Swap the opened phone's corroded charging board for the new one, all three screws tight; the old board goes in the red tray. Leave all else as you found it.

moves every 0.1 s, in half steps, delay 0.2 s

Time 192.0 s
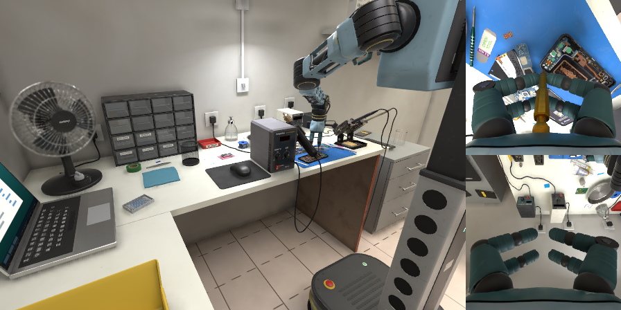C523 R642510555474582551411500454013t519485609i519515609m481515609r481486609e730485524 L599605529500600500465500406005t519510609i519489609m481494608r481506608e563515471

L499502482500408500500t500494496m500505496r500495496
L500502476500370500500i500509494r500494496
L502502474500354500500m500505496
L506502474500348500500
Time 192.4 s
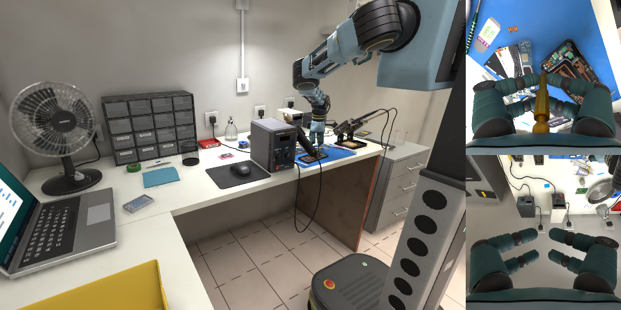C523 R642510555474582551411500454013t519485609i519515609m481515609r481486609e730485524 L599605528500600500500500400004t519510609i519489609m481494608r481506608e561515470

L510504475500346500500r500495496
L515502477500346500500
L519502481498346500500
L521502487498348500500
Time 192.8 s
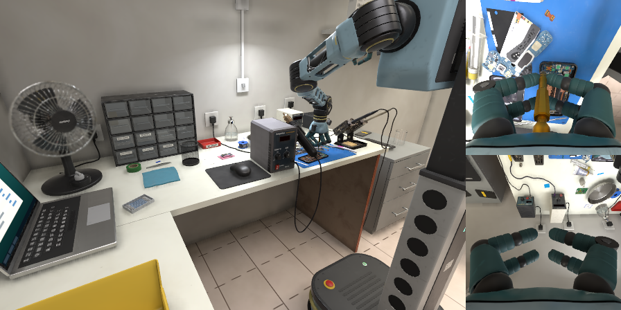C523 R642510555474582551411500454013t519485609i519515609m481515609r481486609e730485524 L600605525500600500566500425004t519510609i519489609m481494607r481506607e560517469

L523502490498348500500
L524504494500348500500e521528491
L524504498500346500500
L522502505500346500500
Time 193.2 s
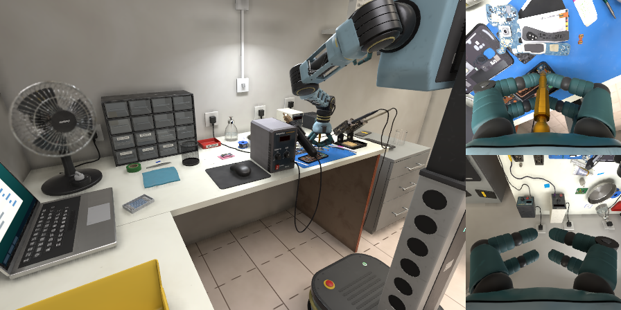C523 R642510555474582551411500454013t519485609i519515609m481515609r481486609e730485524 L604605523500600500600500509004t519510609i519489609m481494607r481506607e561520467

L519502509500346500500
L515504513500346500500
L513502517500346500500
L507502518500346500500
